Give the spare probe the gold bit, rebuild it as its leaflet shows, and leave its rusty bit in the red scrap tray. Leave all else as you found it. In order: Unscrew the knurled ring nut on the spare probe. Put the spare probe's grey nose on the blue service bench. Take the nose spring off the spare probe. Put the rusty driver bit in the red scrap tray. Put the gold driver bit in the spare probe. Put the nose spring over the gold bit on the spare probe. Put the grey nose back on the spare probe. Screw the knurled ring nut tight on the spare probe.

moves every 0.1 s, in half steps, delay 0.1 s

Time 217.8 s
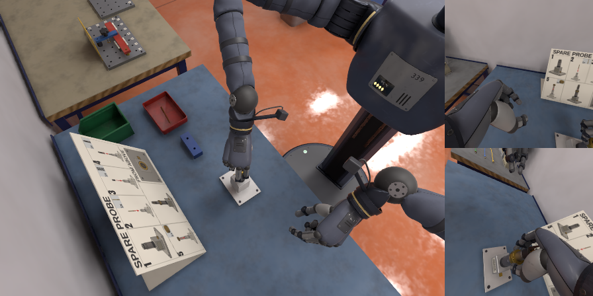C562 R511691335499600500485500401024t513527624i524566625m506567625r490543556l478542551e501607430 L541668290445579526543500590013t515473624i515433626m507457574r490460566l479461560e646635255

R499502498500570500500e488568498
R497500499500590500500
R498500501498586501500t505524492
R498500501498572501500
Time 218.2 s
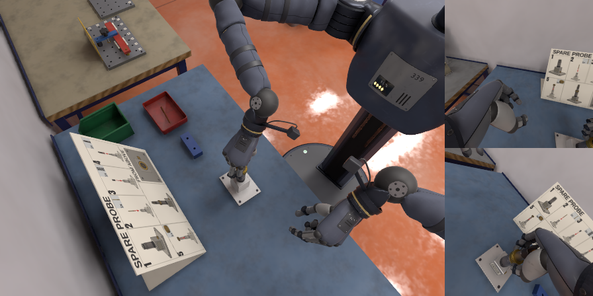C562 R511691335500600500436500423024t514527624i524566625m506567625r490543556l478542551e499619429 L541667290445579526543500590013t515473624i515433626m507457574r490460566l479461560e646635255

R498500501500564500500
R498500501502562499500
R498500501500560500500
R499500503501560502500e506504441
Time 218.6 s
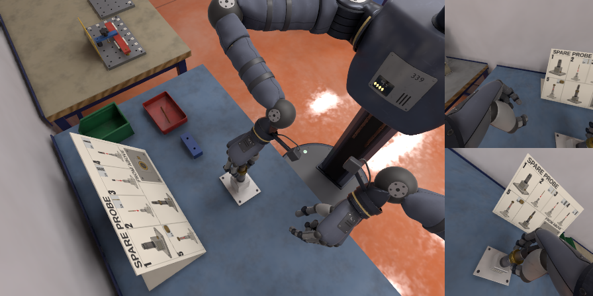C562 R511691335500600500408500461024t513527624i524566625m506567625r490543556l478542551e499622417 L541667290445579526543500590013t515473624i515433626m507457574r490460566l479461560e646635255

R499500503503562501500e507490439
R499500503502562499500
R497500503500562500500t509523493i497489497m500488495
R500500504500562500500e514500449
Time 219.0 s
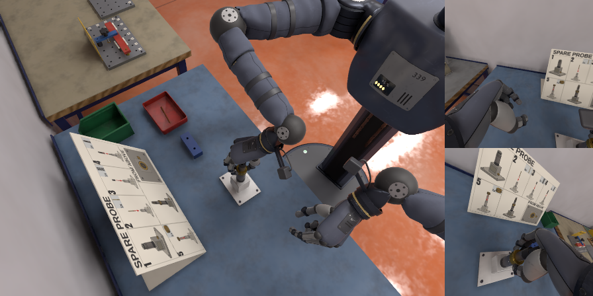C562 R511691335500600500400500505023t509528623i525565624m506567625r490543556l478542551e500623405 L541668290445579527543500590013t515473624i515433626m507457574r490460566l479461560e646635255

R500500504500562500500t512522493i497491497e514484451
R500500506502560499500t514521493m499488495e516474455
R501498502500540500500t516521494i498491497m499489496
R499498498500516500500m499492497e507486486
